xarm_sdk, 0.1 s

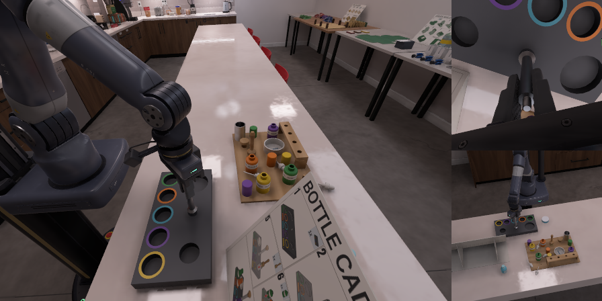R 435 -166 127, 0 0 -100, -61 79 0, 15. Base. Camera 527 -490 508, 2 77 -63, 100 -6 -4
arm.set_servo_cartesian([435.1, -165.6, 126.8, -179.9, 0.0, -142.4])
arm.set_gripper_position(118)
base.move(0.0, 0.0, 0.0)

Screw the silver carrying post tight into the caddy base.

arm.set_servo_cartesian([435.9, -164.9, 126.5, -179.9, 0.0, -170.4])
arm.set_gripper_position(1)
base.move(0.1, 0.1, 0.0)
